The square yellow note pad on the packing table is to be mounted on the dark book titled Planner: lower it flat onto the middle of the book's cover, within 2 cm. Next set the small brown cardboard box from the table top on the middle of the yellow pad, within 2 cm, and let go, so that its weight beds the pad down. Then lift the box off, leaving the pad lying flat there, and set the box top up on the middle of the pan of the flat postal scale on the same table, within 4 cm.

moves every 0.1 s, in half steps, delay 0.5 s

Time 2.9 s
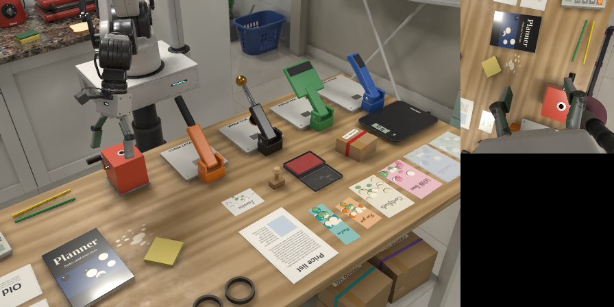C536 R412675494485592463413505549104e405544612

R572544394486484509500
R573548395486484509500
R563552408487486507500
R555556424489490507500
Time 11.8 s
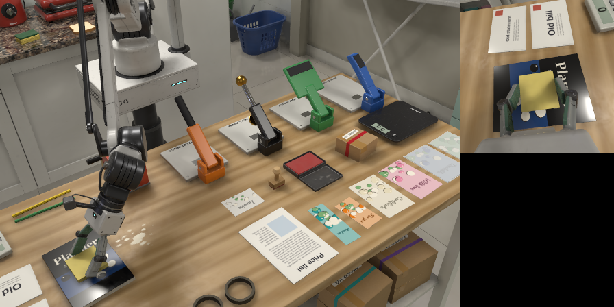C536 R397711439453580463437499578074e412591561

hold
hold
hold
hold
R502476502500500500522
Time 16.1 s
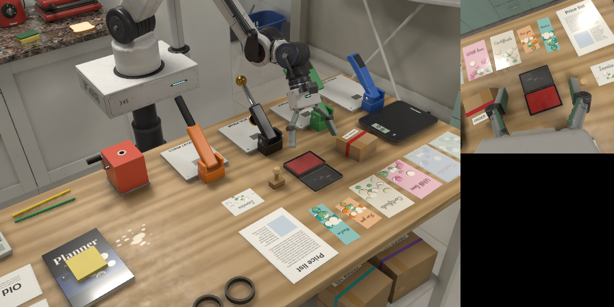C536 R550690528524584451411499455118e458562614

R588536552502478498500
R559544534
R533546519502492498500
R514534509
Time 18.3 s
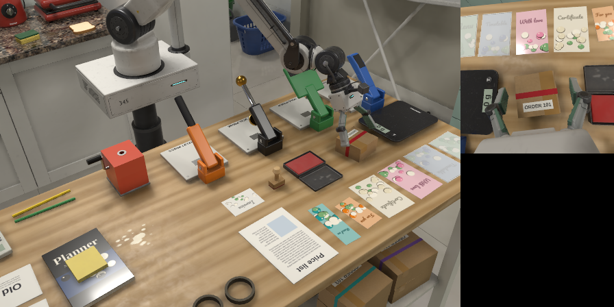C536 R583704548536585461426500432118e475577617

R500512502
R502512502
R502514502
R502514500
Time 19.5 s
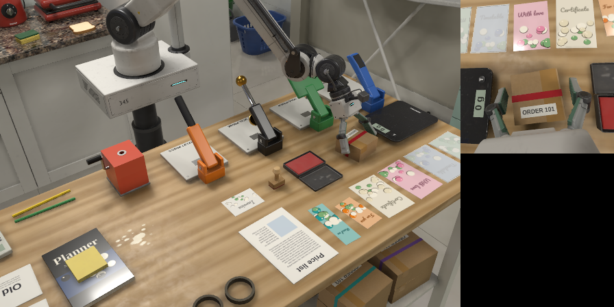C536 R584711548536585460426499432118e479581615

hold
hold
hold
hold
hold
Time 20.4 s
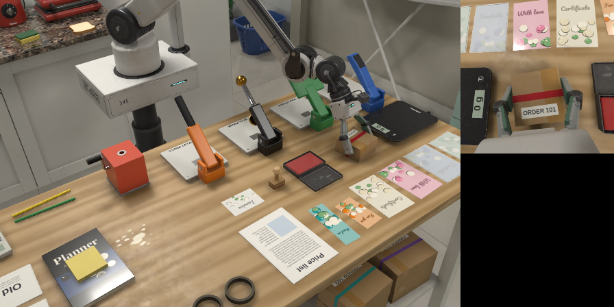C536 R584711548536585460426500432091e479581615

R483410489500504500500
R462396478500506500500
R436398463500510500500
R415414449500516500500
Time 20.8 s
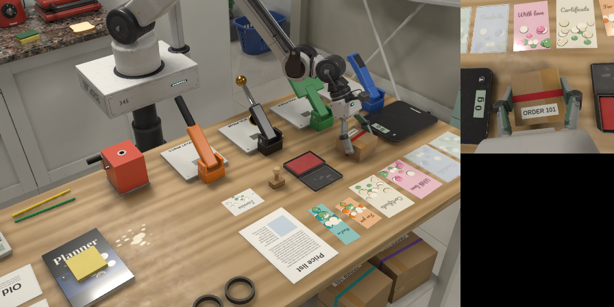C536 R584709548536585460426499432091e478580616

R399438441500520500500
R387462433500522500500
R380480433500522500500
R380492431500522500500
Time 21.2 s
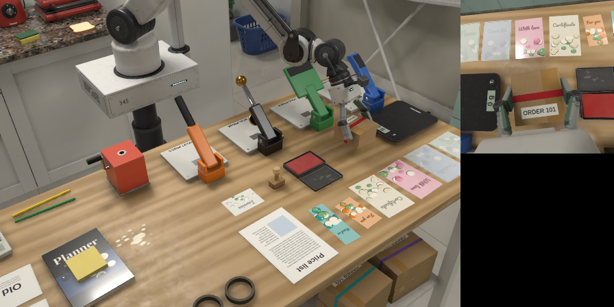C536 R579692545534585459424499435091e469569618

R379496429500524500500
R377498429500524500500
R377500429498526500500
R378500431498526502500
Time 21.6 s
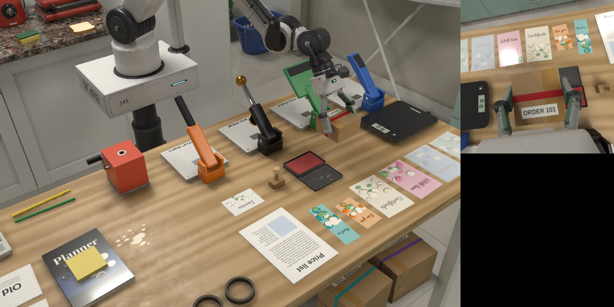C536 R560684534529585456417500444091e458561617

R378500431500526502500
R377498429500526502500
R377498429500526500500
R377500429500526500500
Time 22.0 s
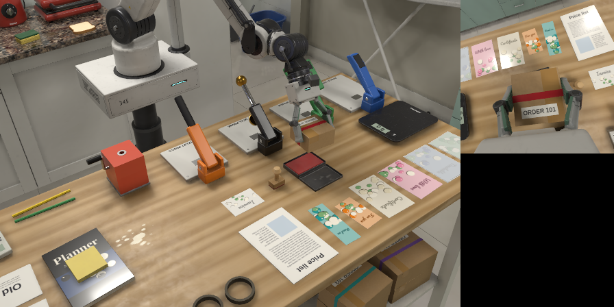C536 R539684521523585452410500457091e450558614

R378500431500526500500
R378500431500526502500
R380498431498526502500
R377498429498526502500
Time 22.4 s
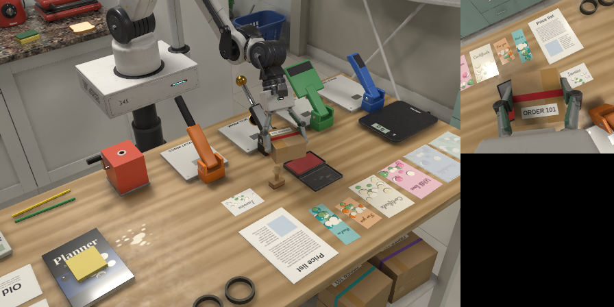C536 R519684509515585449404500471091e443556610

R377498429498526500500
R377500429500526500500
R378500431500526500500
R378500431500526500500
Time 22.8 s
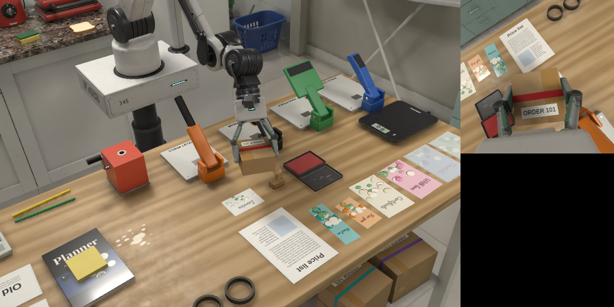C536 R498684497507585448401500486091e436555605

R378498431500526502500
R378498431500526502500
R378498431500526502500
R378498431498526500500
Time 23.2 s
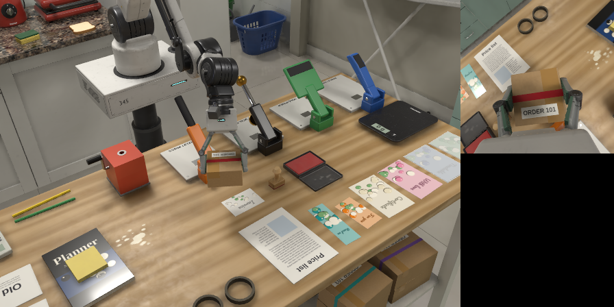C536 R477684485500585447400500501091e430555600

R378498431498526500500
R378498431498524500500
R378500431500524500500
R378500431500524500500
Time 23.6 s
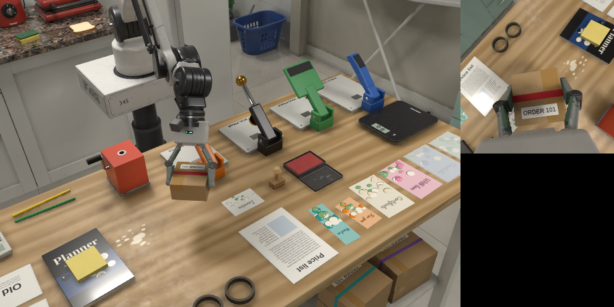C536 R456684473491585448401500516091e424557595

R378500431500524500500
R378502431498522502500
R380512433498522502500
R382522432498522500500
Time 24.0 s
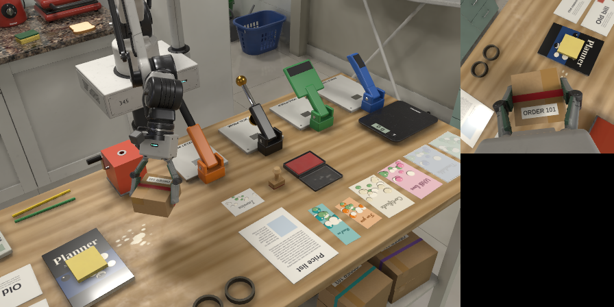C536 R435684460484585450405500531091e417560588

R392538440500520500500
R409554451500516500500
R437564465500510500500
R463564480498506500500
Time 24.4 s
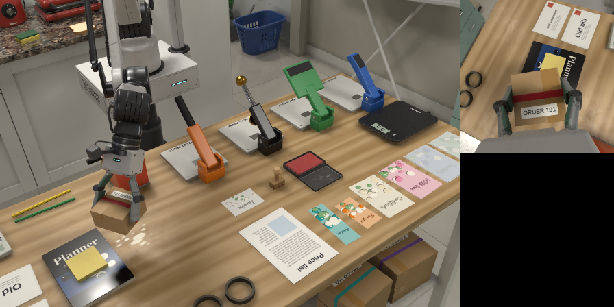C536 R414684448477585452410500543091e411566581

R481556490
R493544497
R498528500
R500514500
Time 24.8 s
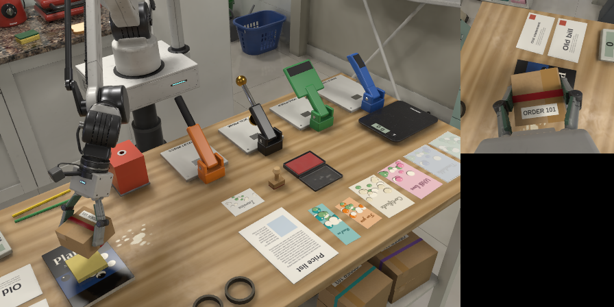C536 R398693439472585455415500552091e405575572

hold
hold
hold
hold
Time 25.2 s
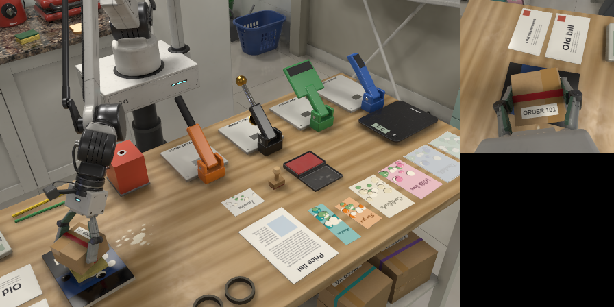C536 R395701438472585455415500553091e405580568

R502504500
R504508499
R504512499
R504512499
R502512498
R502512498
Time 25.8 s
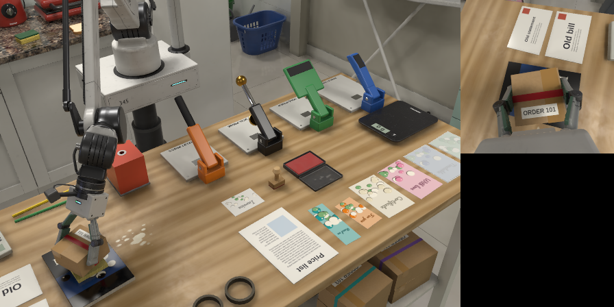C536 R395702438472585455415500553091e405580567

R502514498
R502514500
R500512500
R500500500
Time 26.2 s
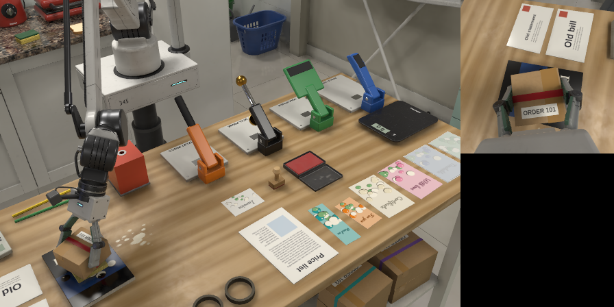C536 R396704437472585455415500553091e405582566

hold
R500498500
hold
hold
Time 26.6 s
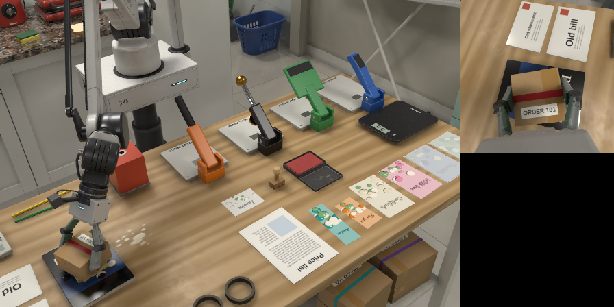C536 R396706437472585455415500553091e405583565

hold
R500500500500500500531
hold
hold
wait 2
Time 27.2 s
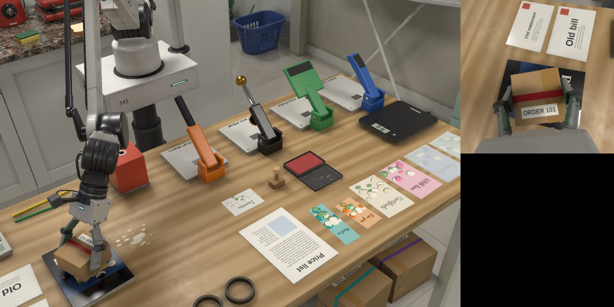C536 R396705437472585455415500553091e405583566

hold
hold
hold
hold
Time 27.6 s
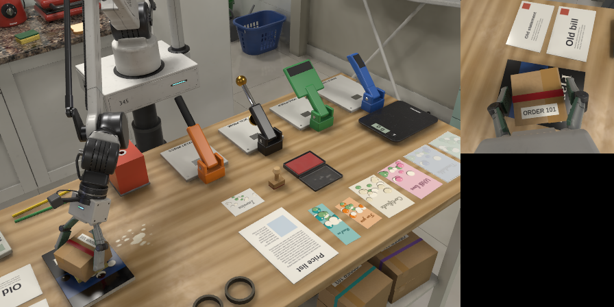C536 R396705437472585455415500553123e405583566

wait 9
R500500500500500500467
hold
hold
hold
hold
hold
R500492500
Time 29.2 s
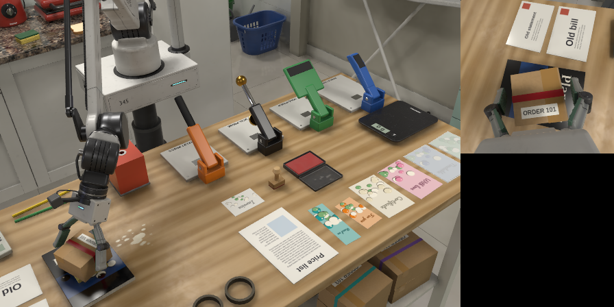C536 R396705437472585455415500553112e405583566

R500478500
R505454503
R515426511500498500500
R541408526500496500500
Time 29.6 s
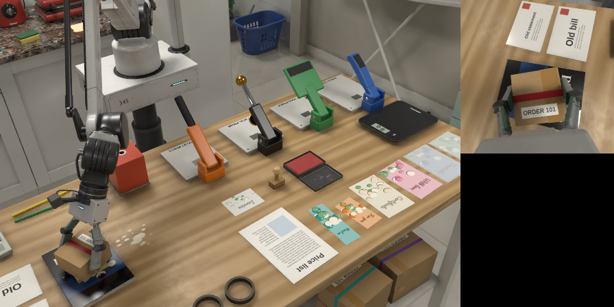C536 R396705437472585455415500553091e405583566

R574406547500492500500
R608422568500488500500
R631448581500484502500
R641472587500482500500
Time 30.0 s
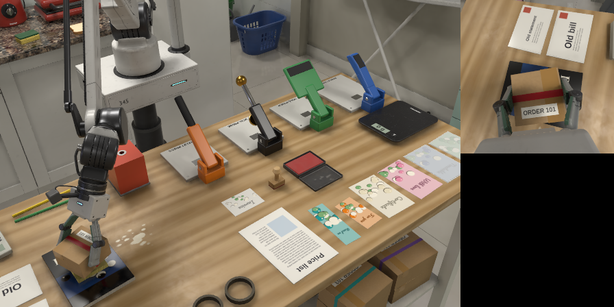C536 R397699438472585455415500553091e406579568

R645488588500480500500
R645496590500478500500
R646500592500478500500
R646500592502478500500
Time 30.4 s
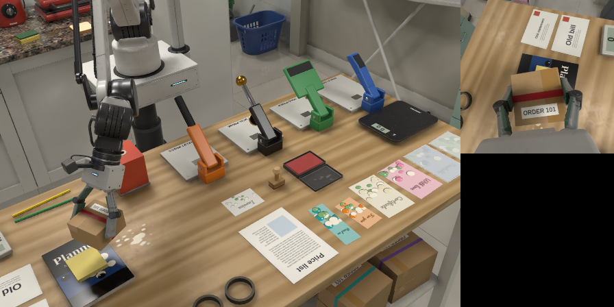C536 R413685448474585453412500548091e411567580

R645500590502478500500
R645500590502478500500
R645500590502476500500
R646500592502476498500
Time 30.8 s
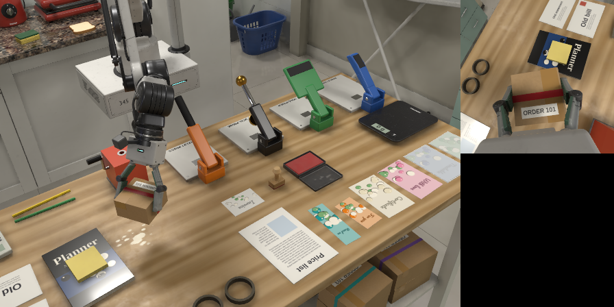C536 R437684463480584450407499536091e420560589

R646500592502476498500
R646502592500476498500
R645500590500476500500
R645500590500474500500
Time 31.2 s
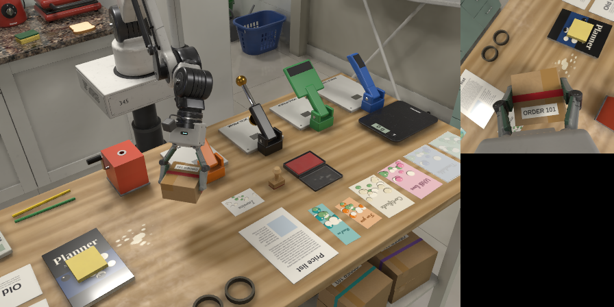C536 R462684479486584448403499524091e428557597

R645500590502474500500
R646500592502474500500
R646500592502476500500
R646500592502476498500
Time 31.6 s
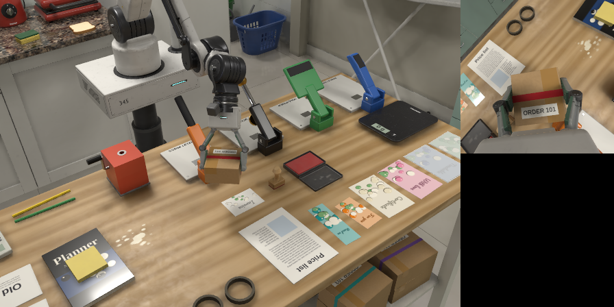C536 R487684495494584447400499510091e436555605

R646500592502476498500
R646500592500476498500
R646500592500476500500
R646500592500476500500
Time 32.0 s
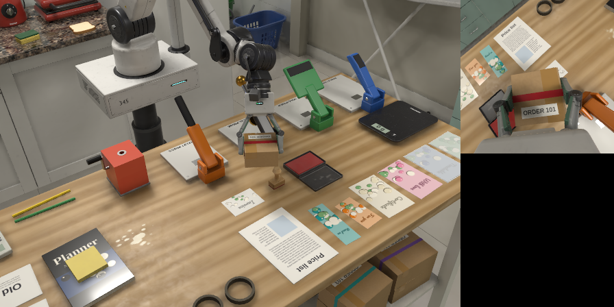C536 R512684511502585447400499495091e444555611

R645500590502476500500
R645500590502478498500
R645500590502478498500
R644500593500478498500
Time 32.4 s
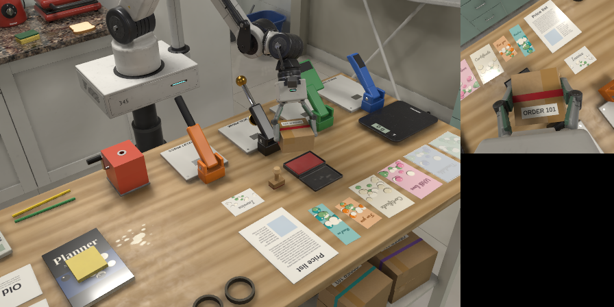C536 R537684527509585448402499481091e453558617

R644498593500478500500
R646498592500480500500
R646500592500482500500
R646500592502482498500
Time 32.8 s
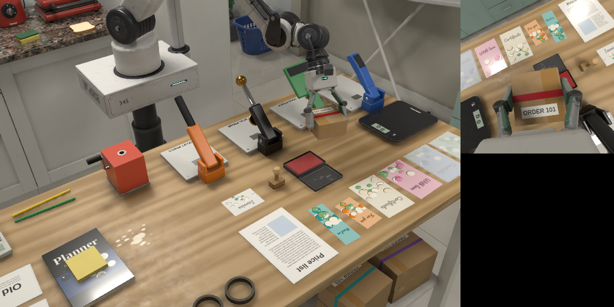C536 R562684543516585450405499468091e463562622

R644500593502482498500
R643506591500482498500
R643516591500484498500
R634534585500486498500
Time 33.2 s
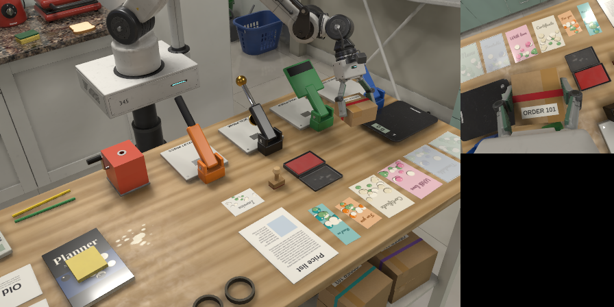C536 R587684559522585452410499457091e474569628

R612554571500488498500
R584568553500490498500
R553576533
R526570517
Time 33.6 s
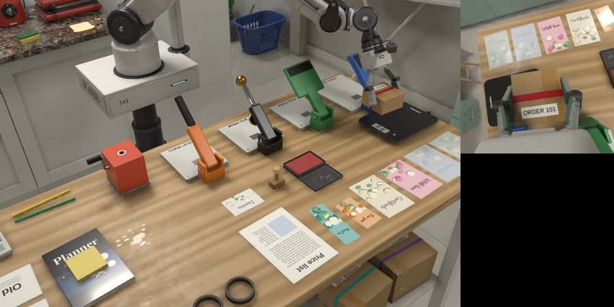C536 R612685575527585454414499448091e485581633

R510556506
R502538502
hold
hold
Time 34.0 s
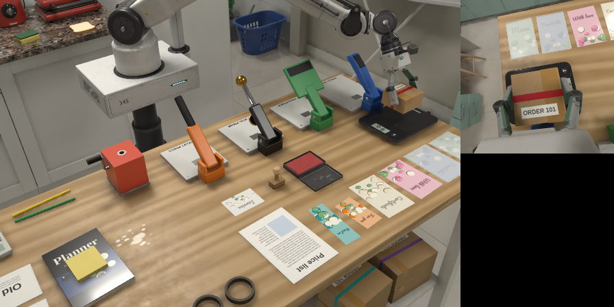C536 R628696585530585456418499443091e496596637

hold
hold
R500502500
R500504500
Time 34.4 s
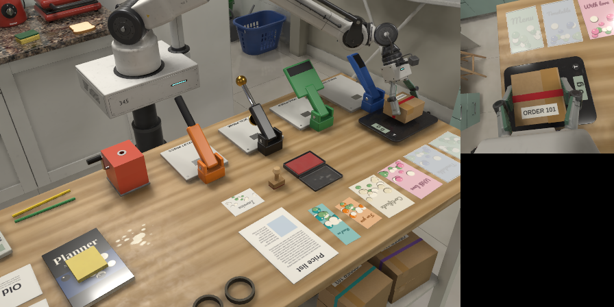C536 R630704586530585456418500443091e498601637

R500508500
R500510500
R500512500
R500512500
R500512500
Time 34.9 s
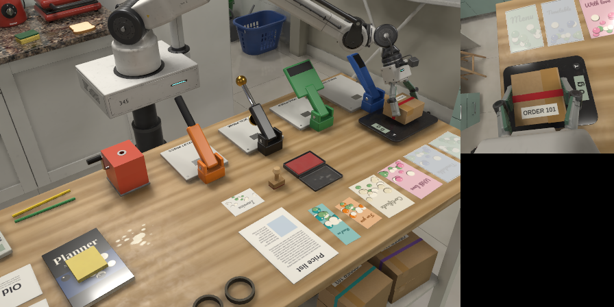C536 R630704586530585456418500443091e498601637

R500510500
R500510500502500500500
R500500500500500500500
R500500500500500500500
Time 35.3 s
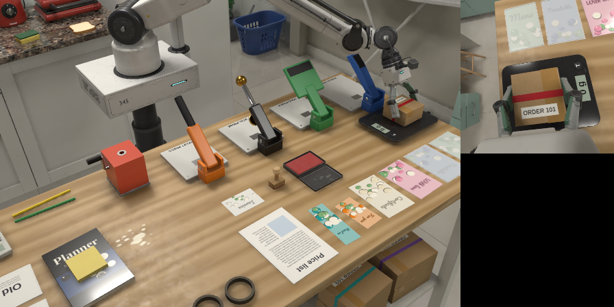C536 R630706586530585456418500443091e499602636

hold
hold
hold
hold
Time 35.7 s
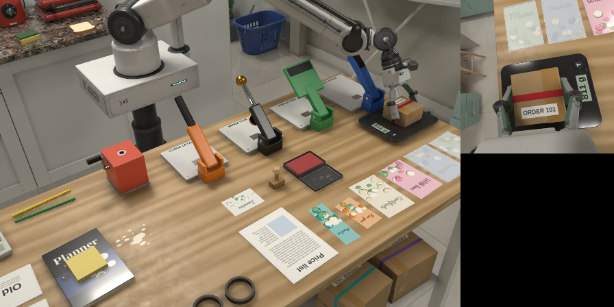C536 R630707586530585457418500443091e499603636

R500500500500500500527
hold
hold
hold
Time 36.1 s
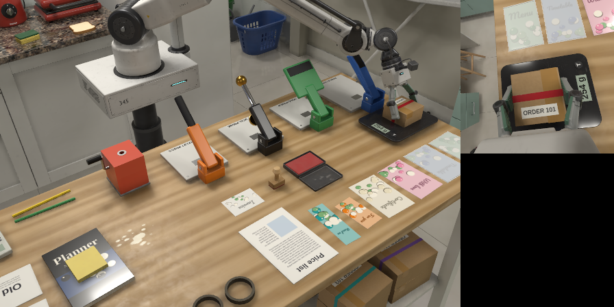C536 R630707586530585456418500443091e499603636

hold
hold
R500488500
R498466500
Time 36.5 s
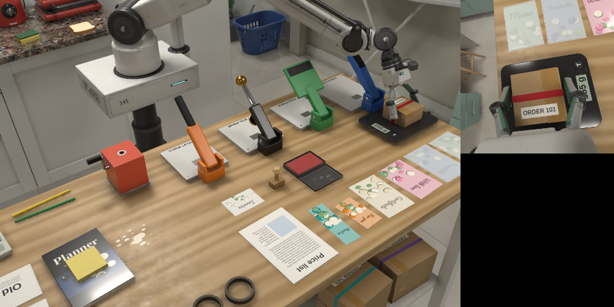C536 R630707586530585456418500443117e499603636

R495434507
R486404518
R478388532
R467382546
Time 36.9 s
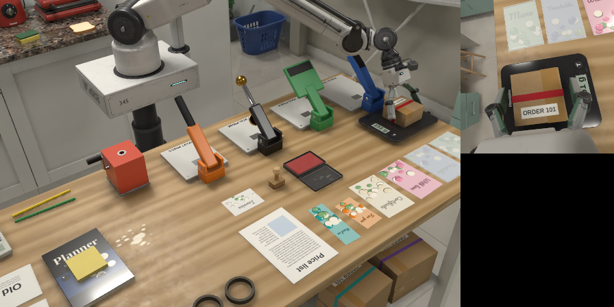C536 R630706586530585456418500443118e499603636

R465392553
R464410551
R472436541
R482464522
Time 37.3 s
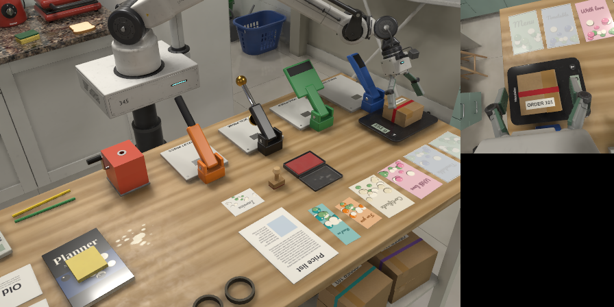C536 R628692588530585456418500443118e494593638

hold
hold
hold
hold
